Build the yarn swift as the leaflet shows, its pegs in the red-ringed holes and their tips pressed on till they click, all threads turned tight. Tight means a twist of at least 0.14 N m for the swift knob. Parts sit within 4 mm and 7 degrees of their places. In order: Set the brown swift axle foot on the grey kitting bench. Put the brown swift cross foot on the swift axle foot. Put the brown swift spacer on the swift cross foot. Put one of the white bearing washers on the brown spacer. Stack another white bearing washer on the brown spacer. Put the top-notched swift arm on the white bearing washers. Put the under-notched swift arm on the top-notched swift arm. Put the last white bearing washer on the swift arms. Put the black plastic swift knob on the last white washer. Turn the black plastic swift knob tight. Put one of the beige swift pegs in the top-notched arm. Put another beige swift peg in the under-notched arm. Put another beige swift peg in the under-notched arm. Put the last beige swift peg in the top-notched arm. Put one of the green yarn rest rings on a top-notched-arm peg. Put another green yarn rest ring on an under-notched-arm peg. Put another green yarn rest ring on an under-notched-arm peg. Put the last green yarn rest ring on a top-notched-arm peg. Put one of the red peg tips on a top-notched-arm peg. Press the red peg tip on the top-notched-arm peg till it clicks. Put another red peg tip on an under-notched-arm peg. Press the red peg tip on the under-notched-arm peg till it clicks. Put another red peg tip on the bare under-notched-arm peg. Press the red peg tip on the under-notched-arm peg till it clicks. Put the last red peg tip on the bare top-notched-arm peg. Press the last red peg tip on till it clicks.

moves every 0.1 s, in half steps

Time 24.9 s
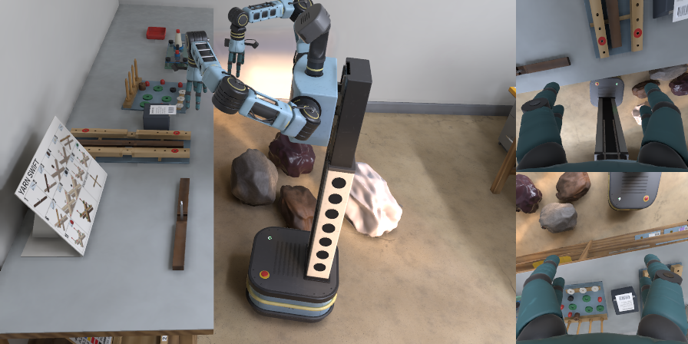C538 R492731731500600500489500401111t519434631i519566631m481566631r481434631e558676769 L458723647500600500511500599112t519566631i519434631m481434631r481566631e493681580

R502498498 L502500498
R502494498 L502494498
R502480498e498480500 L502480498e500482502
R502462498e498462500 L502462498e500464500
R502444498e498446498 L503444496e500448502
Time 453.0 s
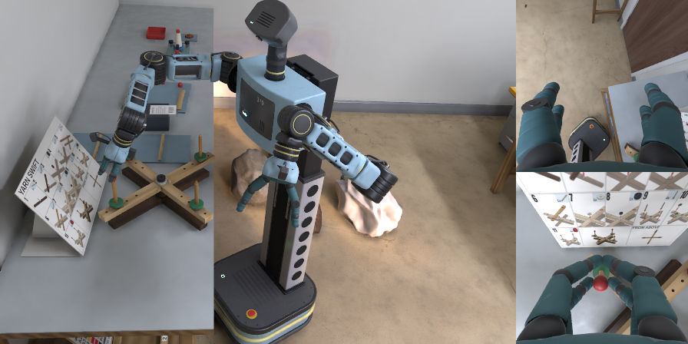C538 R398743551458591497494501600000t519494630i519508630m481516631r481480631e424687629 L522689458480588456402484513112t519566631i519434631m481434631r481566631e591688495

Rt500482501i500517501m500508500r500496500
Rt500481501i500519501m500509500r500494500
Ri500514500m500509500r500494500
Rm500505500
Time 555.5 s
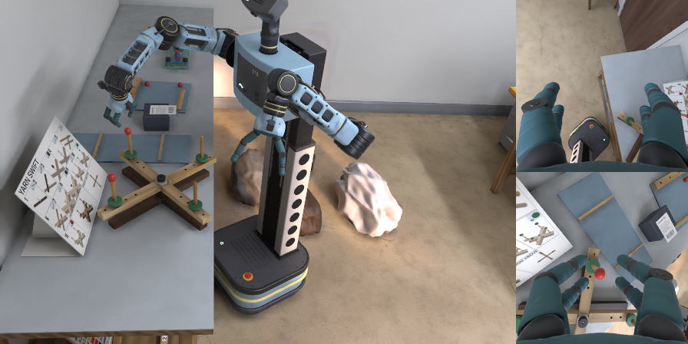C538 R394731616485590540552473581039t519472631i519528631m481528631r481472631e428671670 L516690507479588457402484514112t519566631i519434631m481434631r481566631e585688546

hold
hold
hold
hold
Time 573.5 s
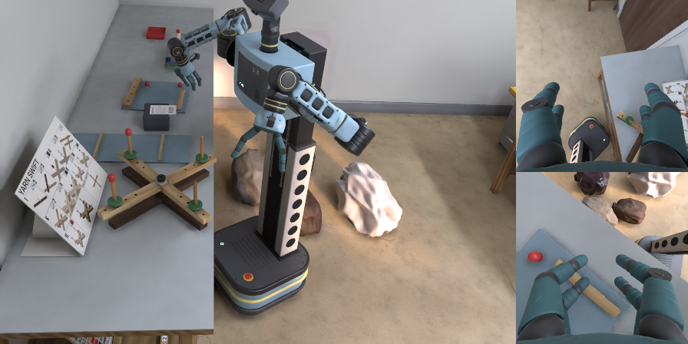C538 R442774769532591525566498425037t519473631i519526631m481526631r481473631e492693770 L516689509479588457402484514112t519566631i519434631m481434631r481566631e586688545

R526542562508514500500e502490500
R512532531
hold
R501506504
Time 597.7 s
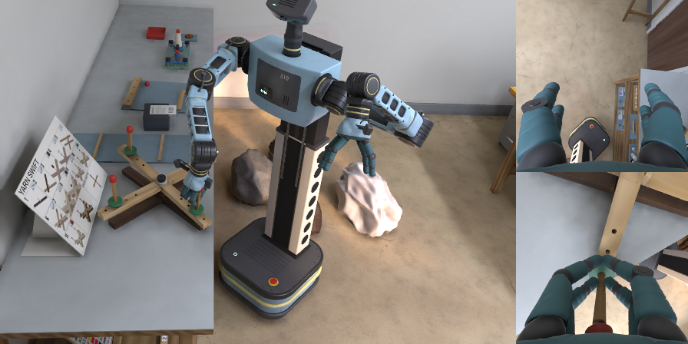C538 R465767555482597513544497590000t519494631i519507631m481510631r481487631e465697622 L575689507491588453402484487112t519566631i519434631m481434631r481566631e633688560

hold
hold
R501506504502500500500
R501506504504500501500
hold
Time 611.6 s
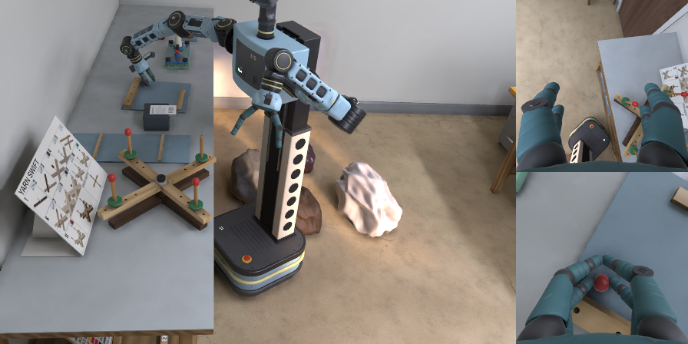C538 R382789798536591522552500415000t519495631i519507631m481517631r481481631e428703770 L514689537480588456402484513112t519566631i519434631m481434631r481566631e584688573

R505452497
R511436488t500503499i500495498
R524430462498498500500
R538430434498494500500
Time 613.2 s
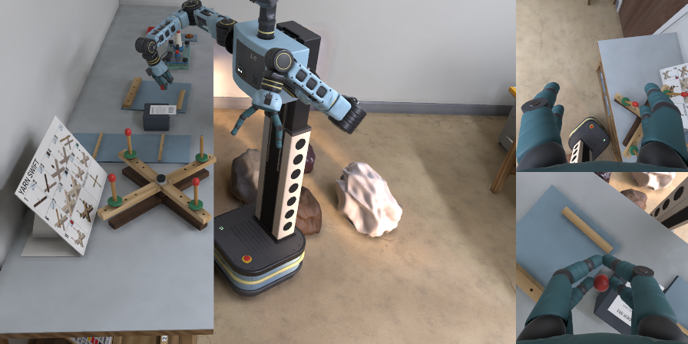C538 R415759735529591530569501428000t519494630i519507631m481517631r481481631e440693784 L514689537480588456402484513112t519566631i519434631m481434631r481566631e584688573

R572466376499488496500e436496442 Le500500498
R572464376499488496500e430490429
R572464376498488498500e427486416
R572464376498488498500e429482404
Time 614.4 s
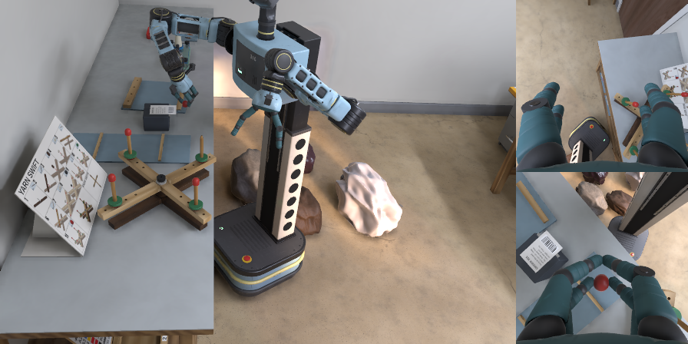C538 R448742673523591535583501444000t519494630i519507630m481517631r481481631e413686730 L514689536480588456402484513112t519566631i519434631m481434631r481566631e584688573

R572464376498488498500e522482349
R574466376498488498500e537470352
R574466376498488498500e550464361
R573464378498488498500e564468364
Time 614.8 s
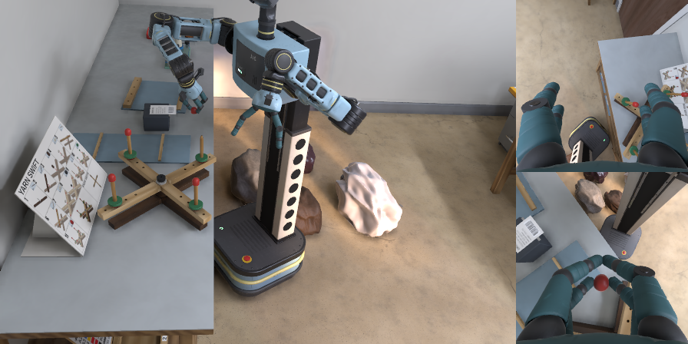C538 R459736652521590537587501450000t519494630i519507630m481517631r481481631e418681706 L514689536480588456402484513112t519566631i519434631m481434631r481566631e584688573

R571468379498488498500
R567476387498490500500
R552502414498492500500
R535526446
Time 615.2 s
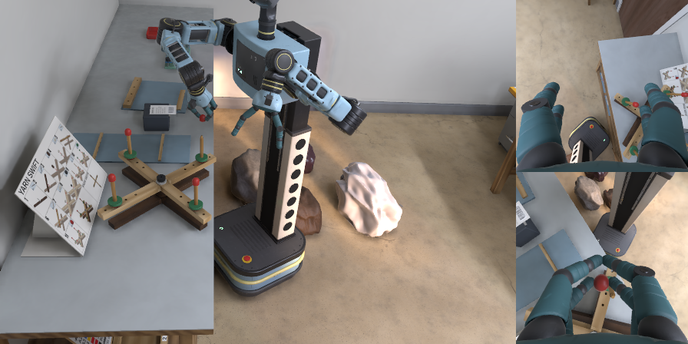C538 R469733635518590539589501455000t519494630i519507630m481517631r481481631e430679686 L514689536480588456402484513112t519566631i519434631m481434631r481566631e584688573

R519530475
hold
hold
hold
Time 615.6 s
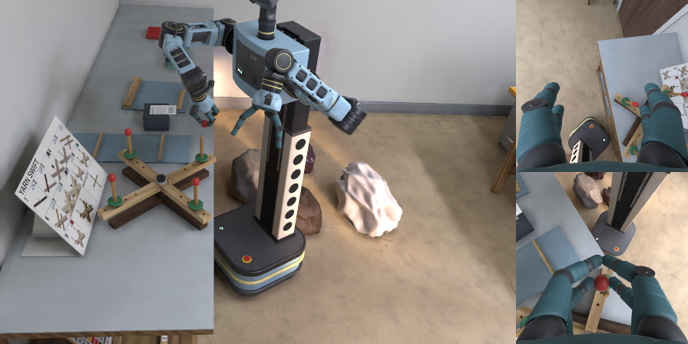C538 R470737632518590538590501455000t519494630i519507630m481517631r481481631e432681683 L514689536480588456402484513112t519566631i519434631m481434631r481566631e584688573

R504500503498500500500
hold
hold
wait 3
R499498506
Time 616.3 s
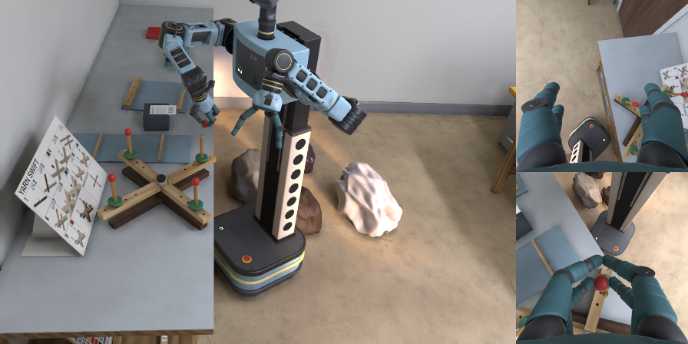C538 R470737632519591538590500455000t519494630i519507630m481517631r481481631e432681683 L514689536480588456402484513112t519566631i519434631m481434631r481566631e584688573

hold
hold
hold
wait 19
R497506483
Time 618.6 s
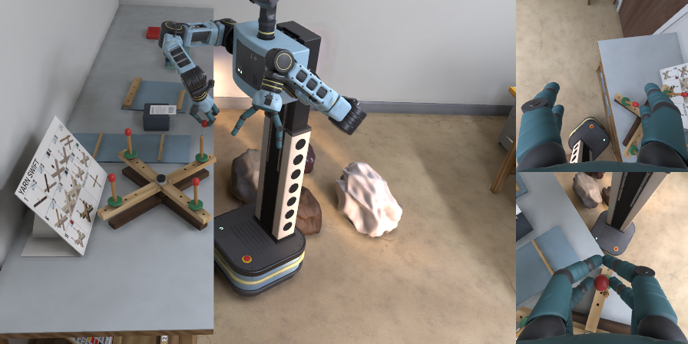C538 R470737633519591538590500455000t519494630i519507630m481517631r481481631e432681683 L514689536480588456402484513112t519566631i519434631m481434631r481566631e584688573

R493512464
R491518455
R492518458502500502500
R495518473
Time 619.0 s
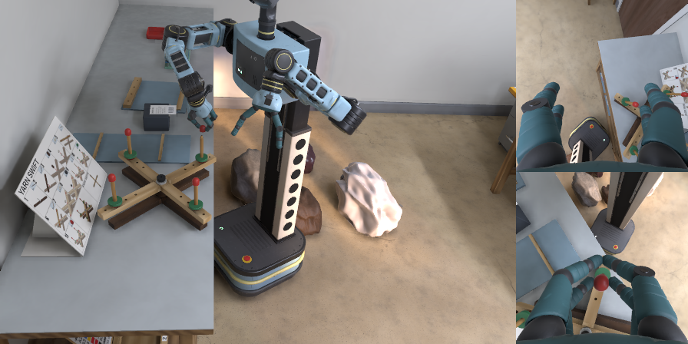C538 R469739626519590538590500455000t519494630i519507630m481517631r481481631e436683678 L514689536480588456402484513112t519566631i519434631m481434631r481566631e584688573

R496518487500500502500
R498512498
hold
hold
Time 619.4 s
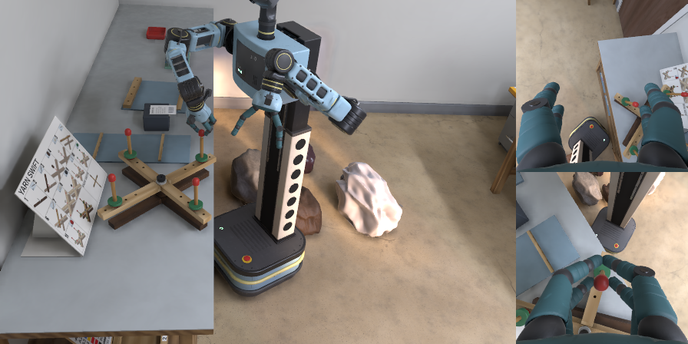C538 R468741624518590539590501455000t519494630i519507630m481517631r481481631e438684677 L514689536480588456402484513112t519566631i519434631m481434631r481566631e584688573

hold
hold
R502502502
R501506504
R501508504
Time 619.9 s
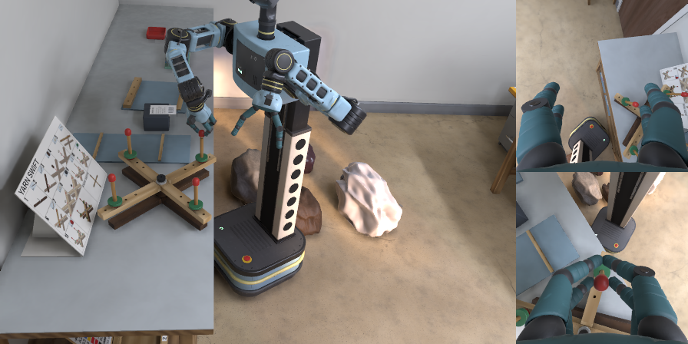C538 R468742624518591538590501455000t519494630i519507630m481517631r481481631e438684677 L514689536479588457402484513112t519566631i519434631m481434631r481566631e584688573

R501506504
R501504504
hold
hold
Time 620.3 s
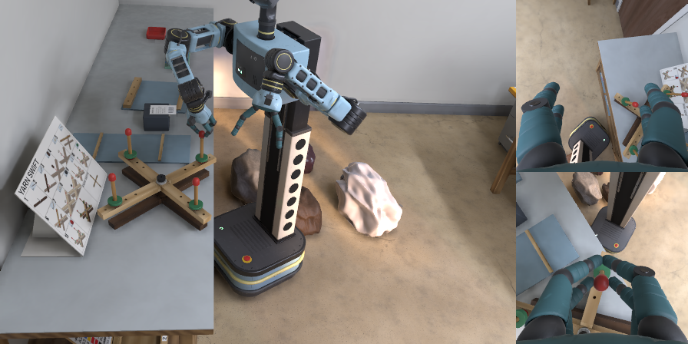C538 R468743624518591538590501455000t519494630i519507630m481517631r481481631e438685677 L514689536479588456402484513112t519566631i519434631m481434631r481566631e584688573

hold
hold
hold
hold
hold
hold
hold
hold
Rt500502499
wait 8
Ri500497499
Rt500497500i500501500m500496499r500505499
Rt500488501i500511501m500502500r500499499
Rt500480501i500518501m500508500r500494500
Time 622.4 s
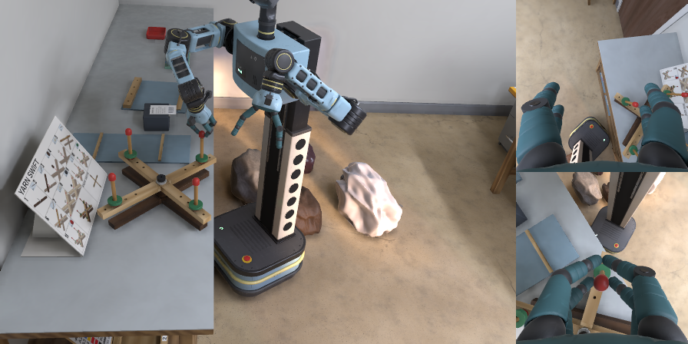C538 R468743624518591538590501455002t519491630i519509630m481517631r481481632e438685677 L514689536479588456402484513112t519566631i519434631m481434631r481566631e584688573

Rt500482501i500518501m500509500r500494500
Rt500489500i500512500r500494500
Rr500497500
Ri500502500m500501500
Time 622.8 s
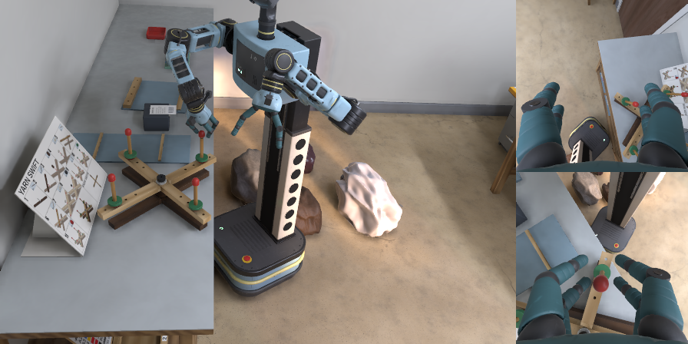C538 R468743624518591538590501455036t519473631i519526631m481526631r481474631e438685677 L514689536480588456402484513112t519566631i519434631m481434631r481566631e584688573

hold
R499508504493500503500t500501500i500499500
R501518504487500506500
R501526506482500509500
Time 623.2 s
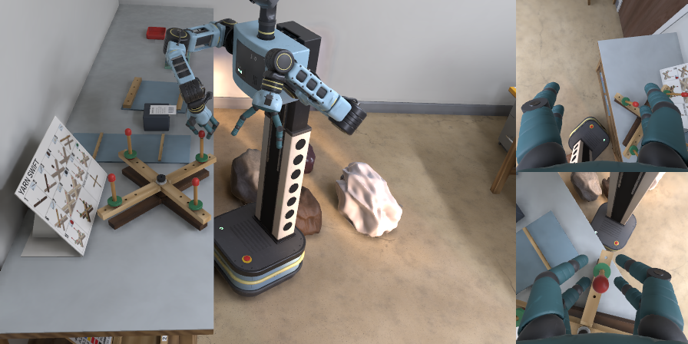C538 R468745624516592535590501456035t519474631i519526631m481526631r481474631e437685678 L514689536479588457402484513112t519566631i519434631m481434631r481566631e584688573

R500530508480500510500
R500532508478500510500
R501532506476498509500
R503532507476498509500
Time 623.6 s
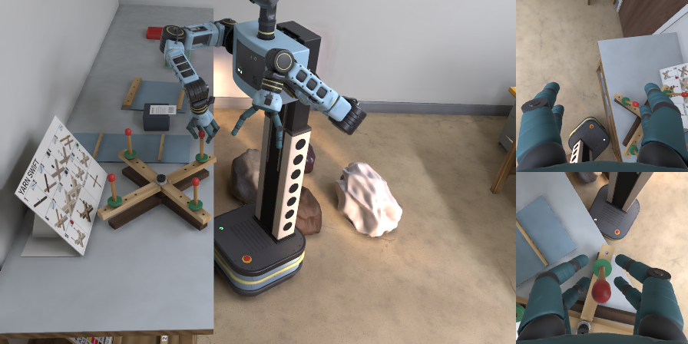C538 R468750624510597523590501456035t519474631i519526631m481526631r481474631e433684681 L514689536479588457402484513112t519566631i519434631m481434631r481566631e584688573

R501534506478500510500
R501536506480500508500
R501536504485500505500t500504500i500496500m500496500r500504500
R501536504t500505500i500495500m500495500r500506500
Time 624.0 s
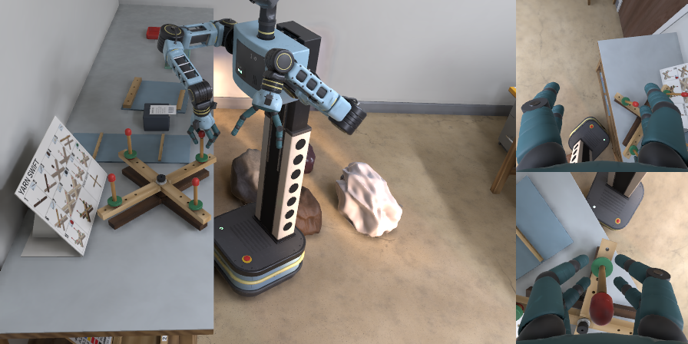C538 R468757625506599512590500456032t519476631i519524631m481524631r481476631e430684684 L514689536479588457402484513112t519566631i519434631m481434631r481566631e584688573

R501534504496500501500t500505500i500495500m500495500
R501526504498500502500t500505500i500495500m500495500r500506500
R499516504t500505500i500495500m500495500r500506500
Rt500505500i500495500m500495500r500506500
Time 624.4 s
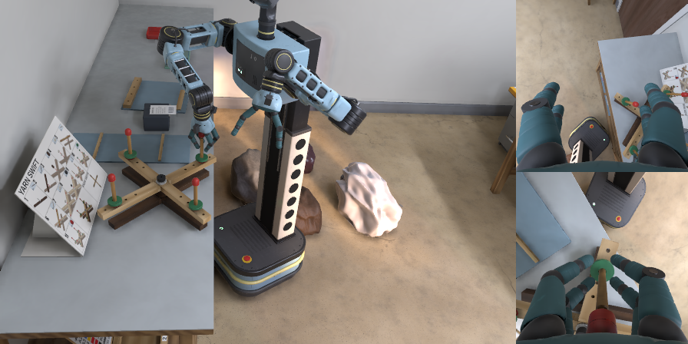C538 R468761625505599511590500456020t519482631i519519631m481518631r481483631e430686684 L514689536480588457402484513112t519566631i519434631m481434631r481566631e584688573

R502502502t500505500i500495500m500495500r500506500
Rt500505500i500495500m500495500r500506500
Rt500505500i500495500m500495500r500506500
Rt500505500i500495500m500495500r500506500
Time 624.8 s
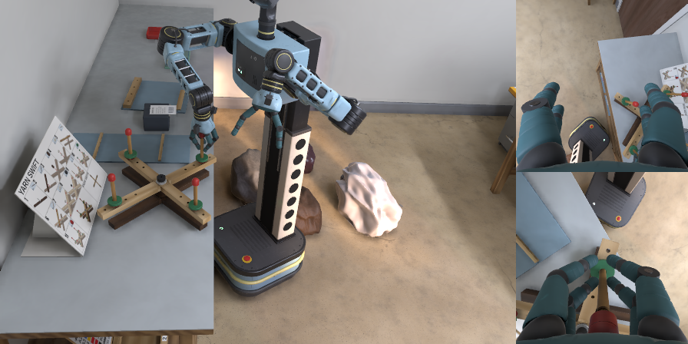C538 R468761625505599511590500456008t519488631i519513631m481514632r481488632e430686684 L514689536479588456402484513112t519566631i519434631m481434631r481566631e584688573

Rt500505500i500495500m500499500r500501500
Rt500505500i500495500m500500499r500500499
Rt500505500i500495500
Rt500504500i500495500
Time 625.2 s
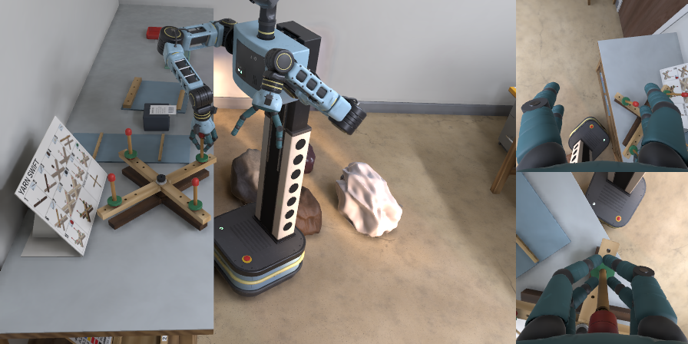C538 R468761625505599511590500456000t519494631i519508631m481515631r481487632e430686684 L514689536480588456402484513112t519566631i519434631m481434631r481566631e584688573

Rt500502499i500497498m500494498r500507498
R501500504t500503498i500494497m500491498r500510497
R503504507498500502500t500502498i500496497m500493498r500508498
R503510507495500503500
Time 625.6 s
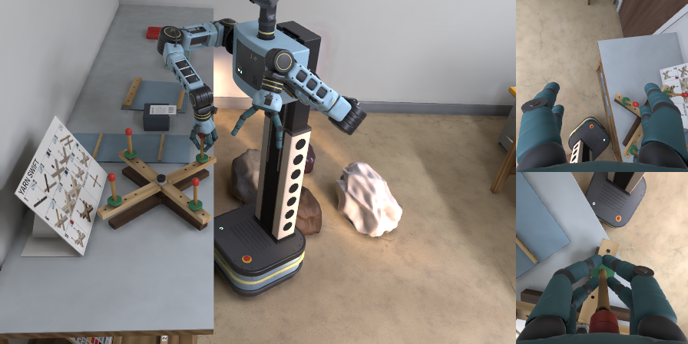C538 R469762625505599511590500456000t519494631i519507631m481514631r481489632e430686684 L514689536480588456402484513112t519566631i519434631m481434631r481566631e584688573

R505514507493500507500
R504516509493500507500
R506516509493500507500
R505516507493500507500
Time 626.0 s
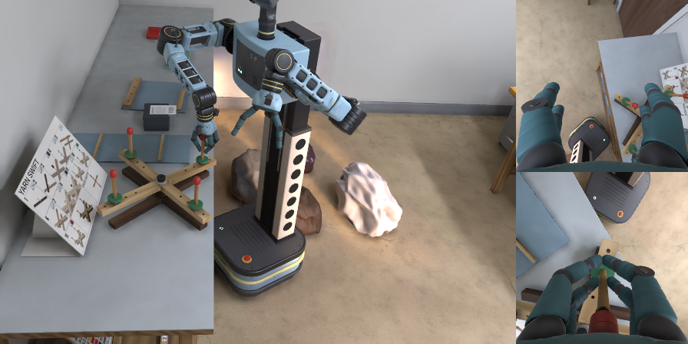C538 R469764626501600507590502456000t519494630i519507630m481514631r481489632e430686684 L514689536479588456402484513112t519566631i519434631m481434631r481566631e584688573

R505516505
R501518504
R501520504
R500518502
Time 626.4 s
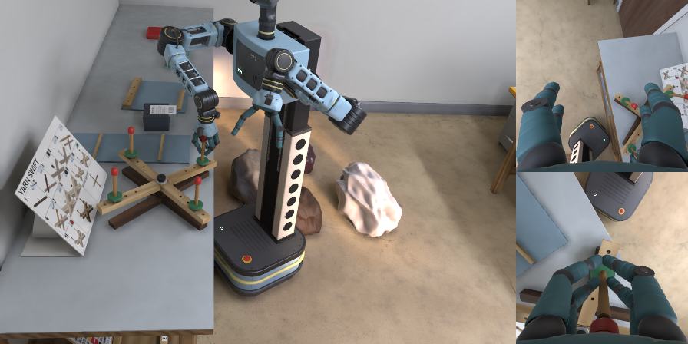C538 R470767626499600505590503456000t519494630i519507630m481514631r481490631e430687684 L514689536479588456402484513112t519566631i519434631m481434631r481566631e584688573

R500512502
hold
hold
R498510502
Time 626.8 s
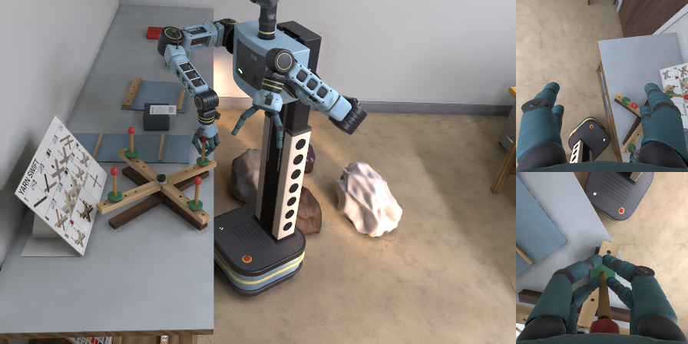C538 R470768626499600504590503456000t519494630i519507630m481514631r481490631e430687684 L514689536479588456402484513112t519566631i519434631m481434631r481566631e584688573

R498514502500500502500
R498518502
R498520502499500504500
R498524502
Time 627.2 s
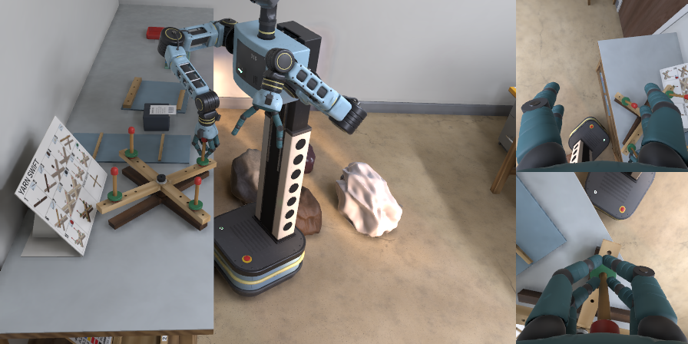C538 R470769626498600503590503456000t519494630i519507630m481514631r481490631e430688684 L515689537479588456402484513112t519566631i519434631m481434631r481566631e584688573

R498522502500500502500
hold
R497520504
hold
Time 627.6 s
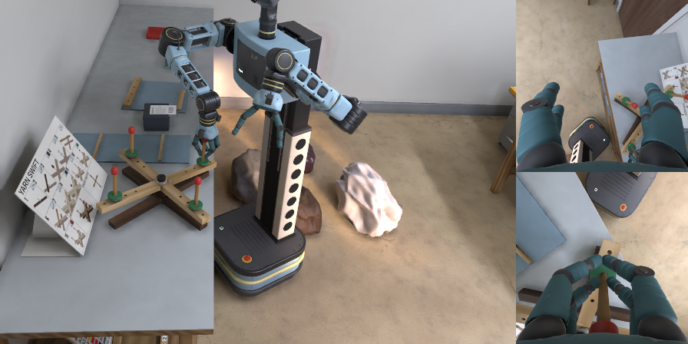C538 R470770626497600502590504456000t519494630i519507630m481514631r481490631e431688683 L515689537479588456402484513112t519566631i519434631m481434631r481566631e584688573

hold
R497504504505500497500t500500499i500499499m500495498r500504498
R497490504505500495500t500492500i500507500m500502499r500496499
R496478499508500491500t500484501i500515501m500509500r500488500
R494470499510500490500t500482501i500517501m500511500r500486500
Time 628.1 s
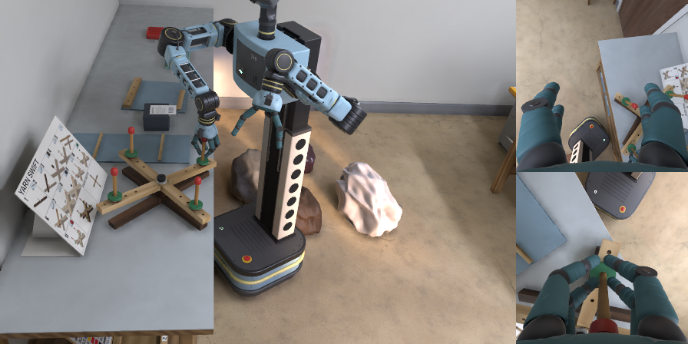C538 R469768626499600504590503456008t519487631i519512630m481516631r481486631e430687684 L514689536480588457402484513112t519566631i519434631m481434631r481566631e584688573

R495466497513500488500m500510500r500488500
R495464497510500490500
R496460497508500491500
R498458500m500501500
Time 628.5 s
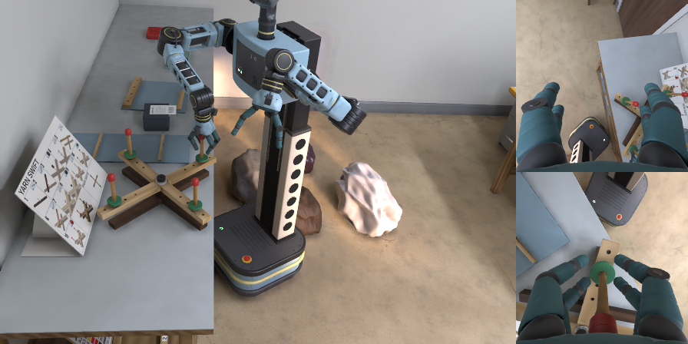C538 R468762625505599510590500456033t519475631i519525631m481525631r481475631e430687684 L514689536479588456402484513112t519566631i519434631m481434631r481566631e584688573

R500470502i500501500
hold
R501494504
hold
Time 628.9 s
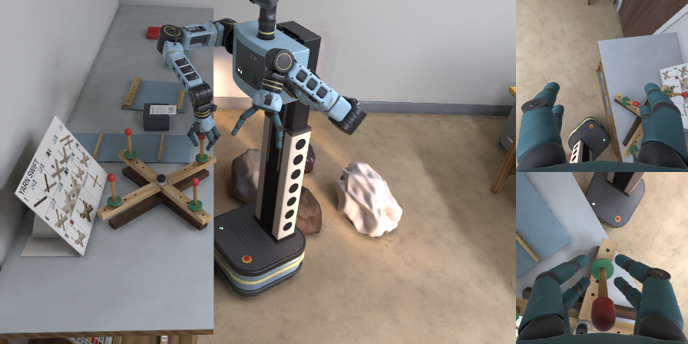C538 R468759625506599511590500456034t519475631i519525631m481526631r481474631e430685684 L514689536480588456402484513112t519566631i519434631m481434631r481566631e584688573

hold
hold
R500500500
R499500496t500505500i500495500m500495500r500505500
hold
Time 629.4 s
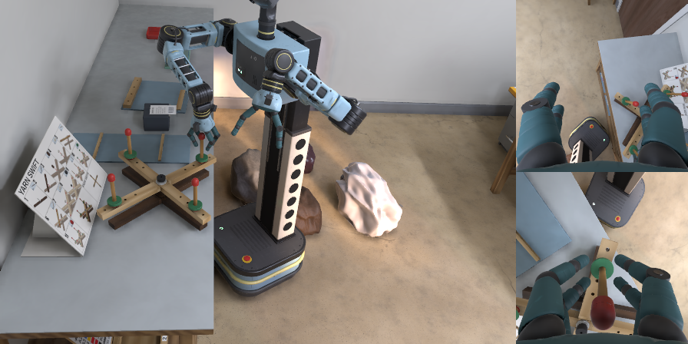C538 R468759624506599511590500456031t519477631i519524631m481524631r481476631e430685684 L514689536480588456402484513112t519566631i519434631m481434631r481566631e584688573

Rt500505500i500495500r500505500
R502500502500500502500t500505500i500495500m500495500r500505500
Rt500505500i500495500m500495500r500505500
Rt500505500i500495500r500505500
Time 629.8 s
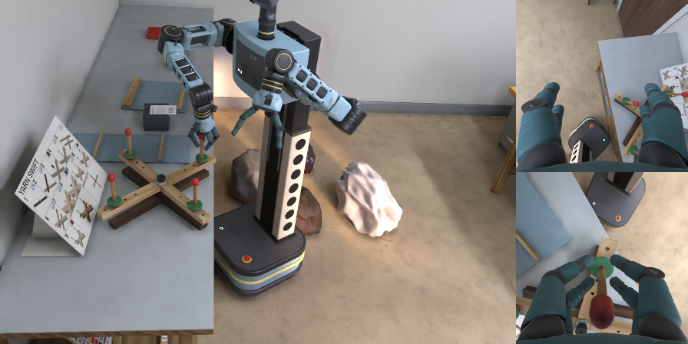C538 R468759624505599511590500456019t519483631i519518631m481518631r481482631e430685684 L514689536480588456402484513112t519566631i519434631m481434631r481566631e584688573

Rt500505500i500495500m500496500r500505500
Rt500505500i500495500m500496500r500505500
R500498502t500505500i500495500m500496500r500505500
Rt500505500i500495500m500496500r500505500
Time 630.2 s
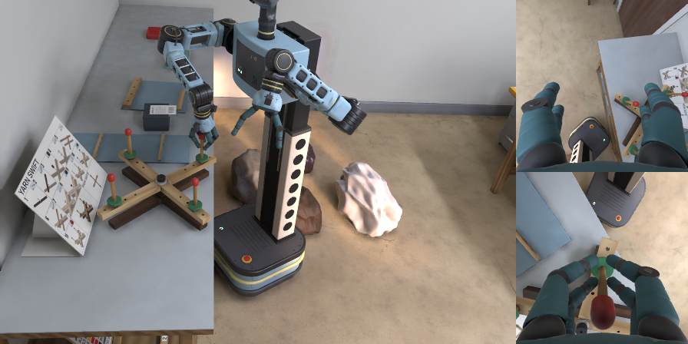C538 R468759624505599511590500456007t519489631i519513631m481514631r481487631e431685684 L514689536480588456402484513112t519566631i519434631m481434631r481566631e584688573

Rt500505500i500495500m500496500r500505500
Rt500505500i500495500m500501500r500500499
Rt500505500i500495500m500501500r500500499
Rt500502500i500497500m500498499r500502499
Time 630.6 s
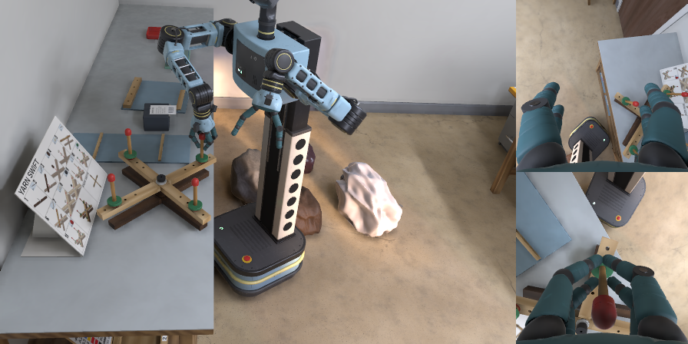C538 R468759624505599511590500456000t519494632i519508632m481515631r481488631e431685684 L514689536479588456402484513112t519566631i519434631m481434631r481566631e584688573

Rt500502499i500495498m500492498r500508498
Rt500502498i500496497m500493498
Rt500503498i500494497m500492498r500508498
Rt500502499i500497498m500494498r500506498
Rt500502499
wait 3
R499500506
R496500507500498500500
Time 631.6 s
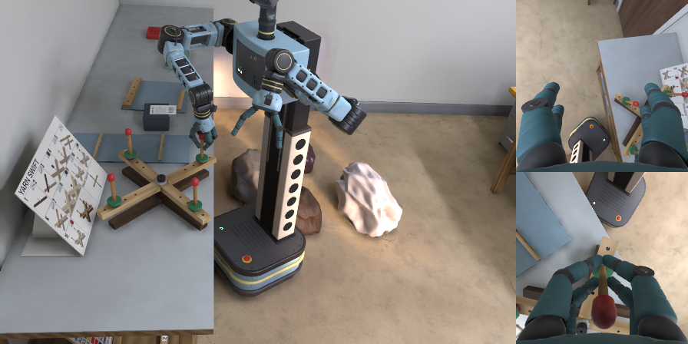C538 R468759624505599511590500456000t519494630i519507630m481514631r481489631e430685684 L514689536479588456402484513112t519566631i519434631m481434631r481566631e584688573

R494500509500496500500
R494498509500494500500
R494498509
R494498509500494500500
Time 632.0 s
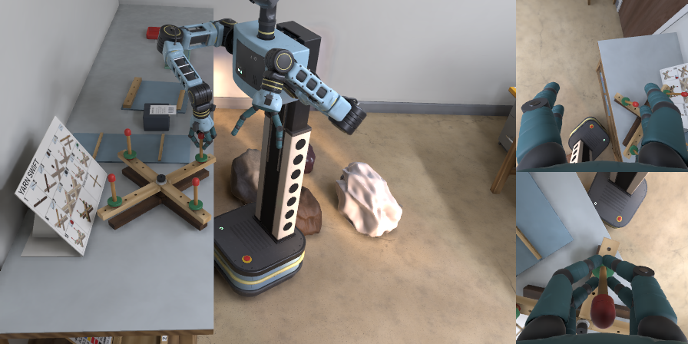C538 R467759625505599511591500458000t519494630i519507630m481514631r481489631e430685685 L514689536479588456402484513112t519566631i519434631m481434631r481566631e584688573

R494500509
R492500509500494500500
R492500509
R494500509500496500500
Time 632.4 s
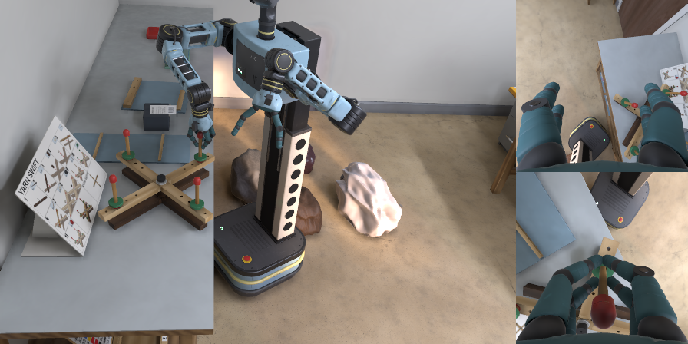C538 R466759626504599511592500461000t519494630i519507630m481514631r481489631e429685686 L514689536479588456402484513112t519566631i519434631m481434631r481566631e584688573

R496500507
R499500506500498500500
hold
hold
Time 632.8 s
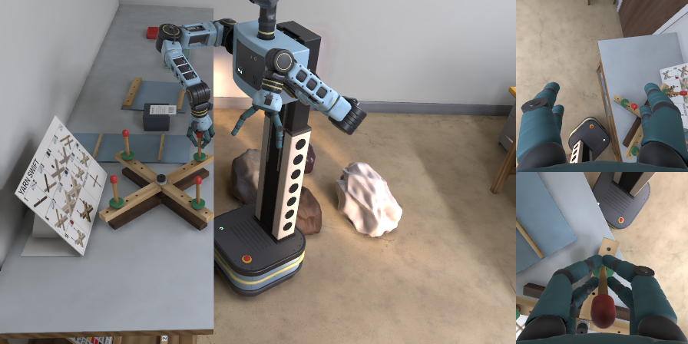C538 R465759626504599511593500462000t519494630i519507630m481514631r481489631e428685686 L514689536479588456402484513112t519566631i519434631m481434631r481566631e584688573

hold
R500498502t500500499i500498499m500495498r500504498
Rt500492500i500506500m500502499r500497499
Rt500484501i500515501m500509500r500489500
Rt500482501i500518501m500511500r500487500
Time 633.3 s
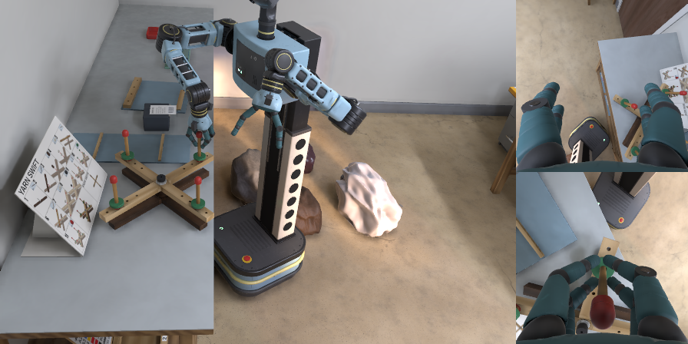C538 R465759626504599512593500462008t519487631i519512631m481516631r481486631e428685686 L514689536479588456402484513112t519566631i519434631m481434631r481566631e584688573

Rm500510500r500488500
Rr500493500
hold
hold
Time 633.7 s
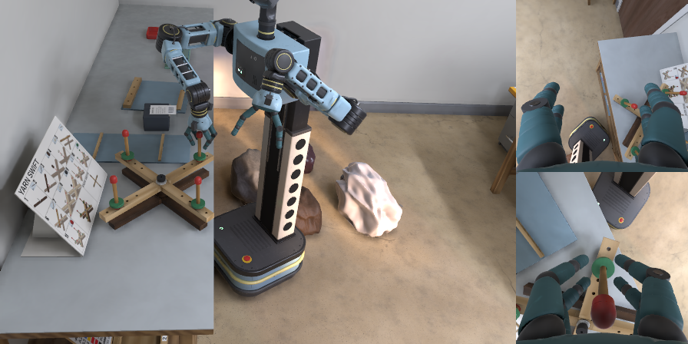C538 R465759626504599512593500462035t519475631i519526631m481526631r481475631e429685686 L514689536480588456402484513112t519566631i519434631m481434631r481566631e584688573

hold
hold
R501472504
R501442504
R502408502
